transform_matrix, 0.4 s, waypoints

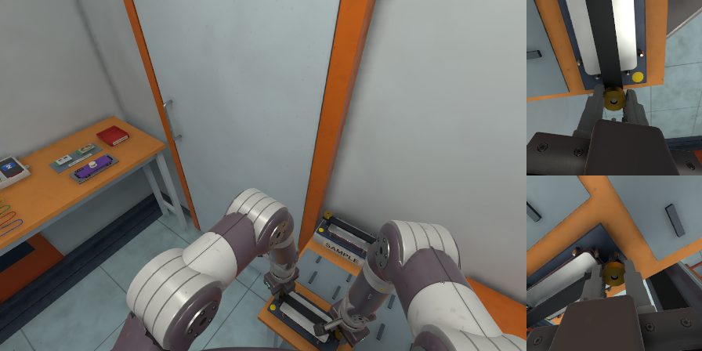R 255 -203 68, -1 1 -100, -84 -54 0, 27. L 367 -33 68, 0 0 -100, -61 79 0, 27. Base. Camera 25 3 902, 72 4 -69, 5 -100 0
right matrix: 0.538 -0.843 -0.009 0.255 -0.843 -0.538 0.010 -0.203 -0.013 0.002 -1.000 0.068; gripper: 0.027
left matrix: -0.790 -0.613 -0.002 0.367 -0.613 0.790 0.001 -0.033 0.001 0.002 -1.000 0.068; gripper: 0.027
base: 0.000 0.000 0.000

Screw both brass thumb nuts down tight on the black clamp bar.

right matrix: 0.523 -0.852 -0.010 0.255 -0.852 -0.524 0.011 -0.203 -0.014 0.003 -1.000 0.068; gripper: 0.051
left matrix: -0.795 -0.606 -0.003 0.367 -0.606 0.795 0.001 -0.032 0.002 0.003 -1.000 0.068; gripper: 0.049
